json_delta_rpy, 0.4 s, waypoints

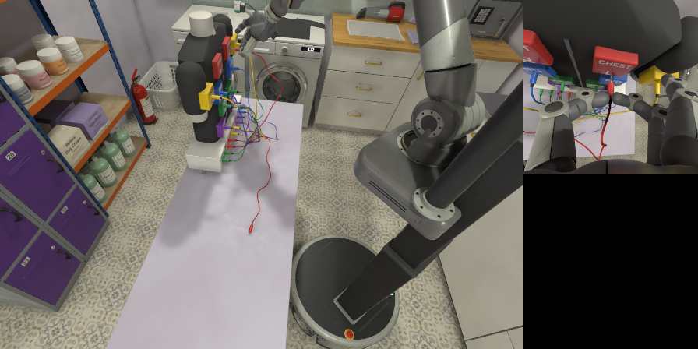R 793 132 408, 54 35 -77, 73 -65 21, 4, tips 0 -15 159, 30 93 177, 0 12 162, -30 93 177. Base. Camera -99 689 887, 51 -39 -76, -58 -81 3

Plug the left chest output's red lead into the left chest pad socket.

{"arm": {"position": {"x": 3.5, "y": 4.5, "z": 1.1}, "rotation": {"roll": -1.1, "pitch": 1.2, "yaw": -1.9}, "grip": 0.00, "thumb": {"thumb_x": 0.0, "thumb_y": 9.2, "thumb_z": -5.9}, "index": {"index_x": 0.0, "index_y": 1.9, "index_z": -0.9}, "middle": {"middle_x": 0.0, "middle_y": -16.9, "middle_z": -10.1}, "ring": {"ring_x": 0.0, "ring_y": 0.9, "ring_z": -1.0}}}
